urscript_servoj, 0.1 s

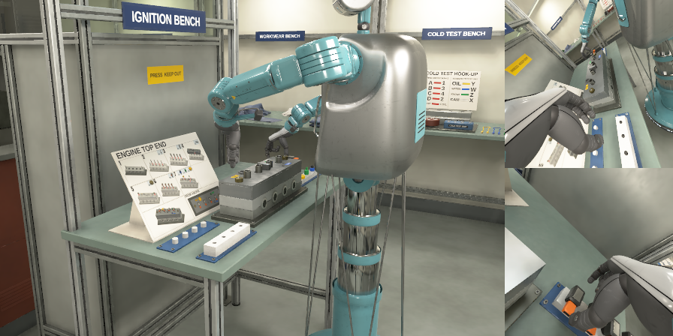R joints 54 60 -86 105 25 -48 71, 462 -298 111, 0 0 -100, 100 0 0, 44, tips 15 6 124, 15 87 126, 6 43 75. L joints 79 108 -95 122 118 -50 -62, 270 397 265, 0 -1 -100, -50 87 0, 32, tips 16 -23 124, 24 -70 125, 6 -70 125. Torso joints 451. Base. Camera -383 1492 572, 46 -85 -25, -88 -47 0
servoj([0.9464, 1.0503, -1.4992, 1.8286, 0.4358, -0.8383, 1.2321]) # right
rq_move(139) # right
set_thumb([0.015, 0.006, 0.124]) # right
set_index([0.015, 0.087, 0.126]) # right
set_middle([0.006, 0.043, 0.075]) # right
servoj([1.3850, 1.8922, -1.6625, 2.1367, 2.0588, -0.8795, -1.0820]) # left
rq_move(170) # left
set_thumb([0.016, -0.023, 0.124]) # left
set_index([0.024, -0.070, 0.125]) # left
set_middle([0.006, -0.070, 0.125]) # left
set_torso([0.451])
set_base([0.000, 0.000, 0.0000])

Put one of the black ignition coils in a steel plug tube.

servoj([0.9162, 1.0238, -1.4989, 1.7819, 0.4038, -0.8105, 1.2460]) # right
rq_move(138) # right
set_thumb([0.015, 0.006, 0.125]) # right
set_middle([0.006, 0.044, 0.074]) # right
servoj([1.3852, 1.8903, -1.6621, 2.1355, 2.0586, -0.8813, -1.0836]) # left
set_thumb([0.016, -0.024, 0.124]) # left
set_middle([0.006, -0.071, 0.125]) # left
